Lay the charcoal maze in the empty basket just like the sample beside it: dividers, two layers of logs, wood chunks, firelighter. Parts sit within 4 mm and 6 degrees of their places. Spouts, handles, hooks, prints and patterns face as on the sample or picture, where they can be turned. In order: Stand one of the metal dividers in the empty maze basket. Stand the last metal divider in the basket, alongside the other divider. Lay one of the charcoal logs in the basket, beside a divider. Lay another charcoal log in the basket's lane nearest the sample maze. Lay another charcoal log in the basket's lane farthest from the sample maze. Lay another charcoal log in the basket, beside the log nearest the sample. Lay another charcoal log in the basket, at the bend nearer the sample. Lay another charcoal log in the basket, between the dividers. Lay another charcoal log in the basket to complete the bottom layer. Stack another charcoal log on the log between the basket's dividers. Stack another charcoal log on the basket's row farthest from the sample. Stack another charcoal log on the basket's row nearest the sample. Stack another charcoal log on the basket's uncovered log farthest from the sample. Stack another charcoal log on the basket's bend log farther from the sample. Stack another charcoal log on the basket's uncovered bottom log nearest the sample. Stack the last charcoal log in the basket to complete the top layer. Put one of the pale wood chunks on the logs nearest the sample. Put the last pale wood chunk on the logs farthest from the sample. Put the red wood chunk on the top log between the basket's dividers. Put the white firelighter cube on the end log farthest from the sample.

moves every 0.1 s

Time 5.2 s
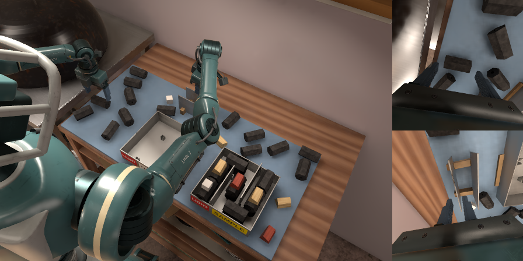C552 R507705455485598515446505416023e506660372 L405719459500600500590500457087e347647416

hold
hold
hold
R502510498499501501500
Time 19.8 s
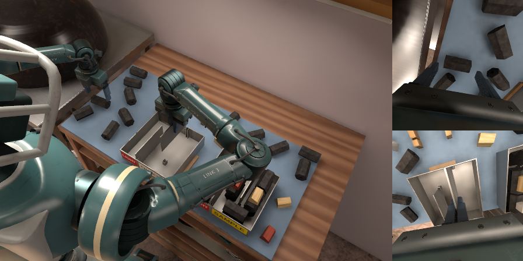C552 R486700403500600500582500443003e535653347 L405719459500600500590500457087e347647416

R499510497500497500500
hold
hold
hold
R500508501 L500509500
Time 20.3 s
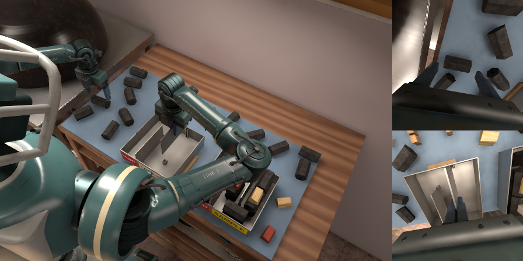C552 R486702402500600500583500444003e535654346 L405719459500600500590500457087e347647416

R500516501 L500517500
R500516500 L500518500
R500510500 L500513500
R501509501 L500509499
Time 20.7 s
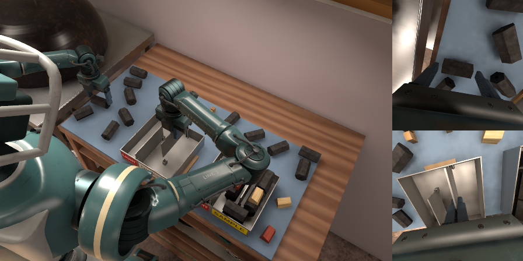C552 R486708403500600500583500444003e535657346 L406725459500600500590500457087e348651416

R502510503 L500505500501500500479
R502511503 L500503501
R501512501 L500502500500500500500
R500513501
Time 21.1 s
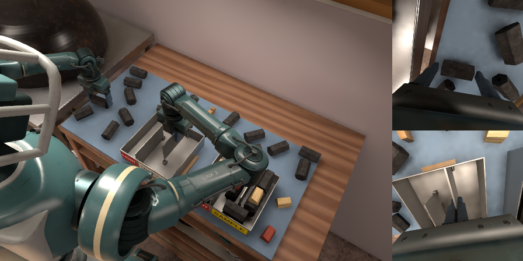C552 R487714403500600500583500444003e534659346 L405727459499600500590501457087e348652416

R500512501
R500511501
R500510500 L500498500
R500507500 L500491500
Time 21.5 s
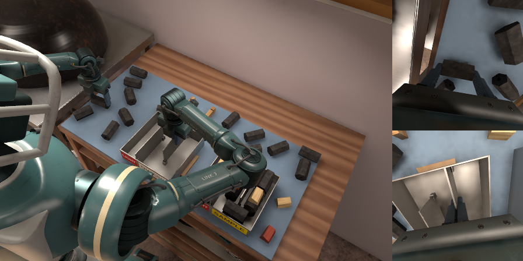C552 R487719403500600500583500444003e534661346 L405727459499600500590501457070e348651416

R500505500500500500513 L501482499500499500500
L505475494500495500495
R500500499 L509474488500492500500
L512478484500489500500
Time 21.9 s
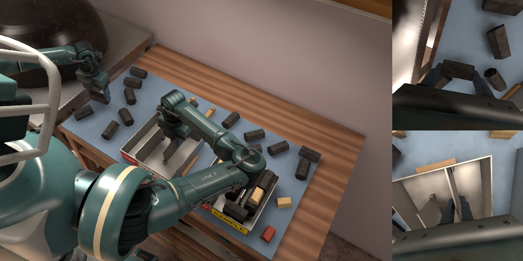C552 R487720404500600500583500444016e534662346 L408718456500600500593501463070e346647416

R500497499 L514484482500487500500
R500488500 L515488482500486500500
R501475500 L516490482500486500500
R503463500500501500500 L515491481499487500500
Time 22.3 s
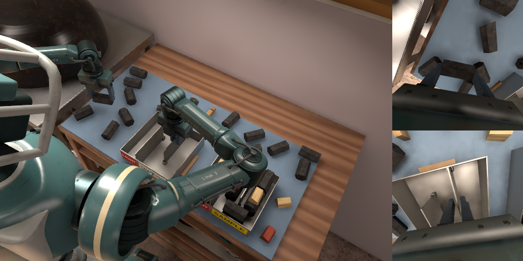C552 R487714403500600500583500444016e534659346 L414712449500600501599501483070e348645416

R509459498500503500540 L515492481499487500500
R525470495500509499540 L515492481500487500500
R541487491499515498540 L515493482500487500500
R549496490498518497540 L516493481500487500500e508495501
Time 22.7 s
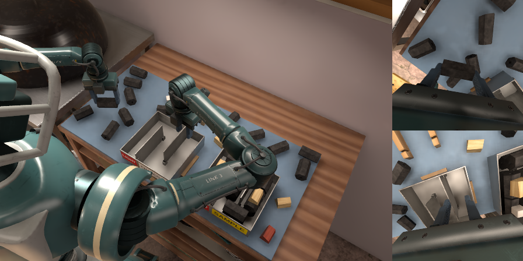C552 R497702401501600500575499434039e539653340 L421709441500600500600500502070e351643417

R549500490499518497540 L515494481500487500500e508495501
R549502490500519497532 L514495481500486500500e509497501
R549502490500518497500 L514495481500487500500e510497501
R550502490499518497500 L515494482500487500500
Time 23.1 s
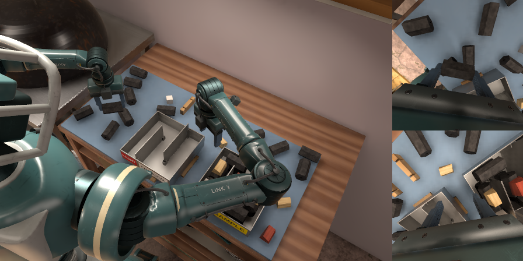C552 R516702398504600498557496418070e544651329 L426707434500600500598500520070e355642418

R549504490499518497500 L515495482500487500500
R549504490500518497500 L515495481499486500500
R549504490501518496500 L515495481500486500500
R549505490501518496500 L515496481500487500500
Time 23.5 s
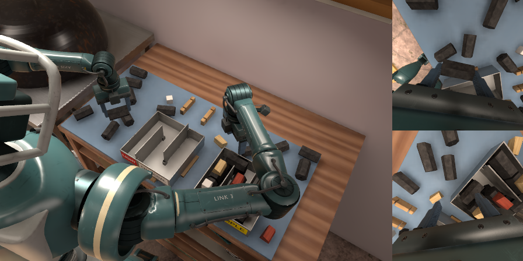C552 R539704393508600496529494405080e546650321 L434704425500600500591500542070e360641418

R549505490501518496500 L515497481500487500500
R548506490501518497500 L515497482500487500500
R549506490501518496500 L515496482500487500500
R549507490501518496500 L515496481500486500500
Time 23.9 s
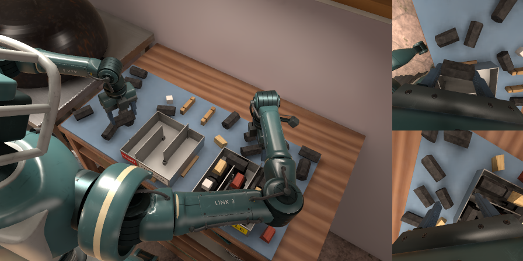C552 R558706389511599495505494400080e547649318 L440703418500600500582500557070e366640418

R548508491501517496500 L515497481500486500500
R549509490501517496500 L515497481500487500500
R548510491502517496500 L515498482500487500500
R549512491502518496500 L515498482500487499500
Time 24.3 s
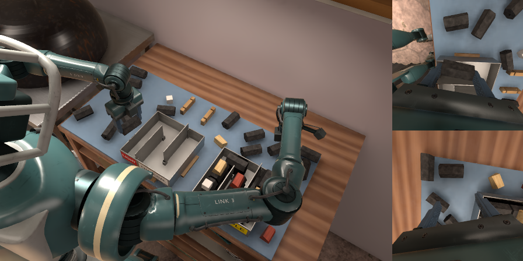C552 R582710385515599493475496403080e546650319 L447702409499600500567500574070e374640417

R547514491502517495500 L514499482500487499500
R534514493501512496500 L511501486500490500500
R520513496501507498500 L507502491500493500500
R509508499 L503501496
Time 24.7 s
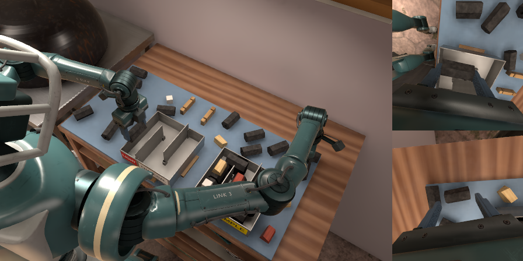C552 R597716382517598491457500410080e544653326 L452702403500600501555500583070e379641416

R502503500500501499500
hold
hold
R500508500 L500512500
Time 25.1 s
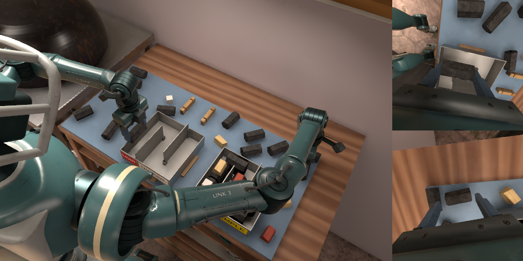C552 R598717381518598491456500410080e544653326 L453702402500600501555499584070e379641416

R500517500 L501525500
R500518500 L501535500
R500513500 L500538500
R500509500 L499535500
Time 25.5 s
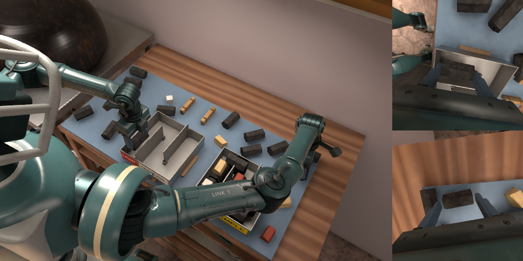C552 R598724381518598491456500410080e543656328 L453715402500600500555500584070e380648415

R500506501500500500486 L500527500
R500503501 L500519500
R500502500 L500513500
L500508500
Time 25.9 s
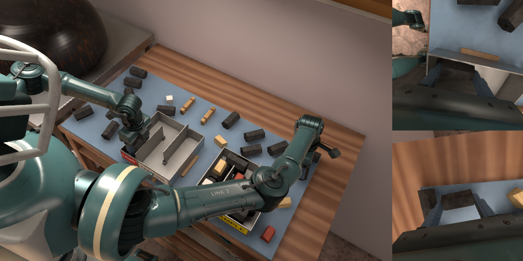C552 R598725382518598491456500410070e543656329 L453725402500600501555500584070e381653414

L500505500500500500510
R500501499500500500495 L500502500500500500506
R500499499 L501499500
R500489500
